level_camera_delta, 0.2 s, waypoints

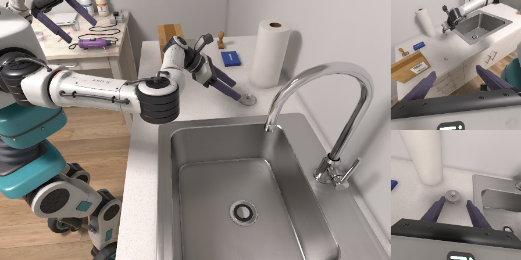R 130 541 753, 76 65 8, 10 -1 -99, 70. L -408 380 898, 71 66 -25, -35 3 -94, 128. Camera 1512, -1 70 71, 100 1 0

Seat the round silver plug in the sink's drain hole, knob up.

R508501507500504499500 L500500500
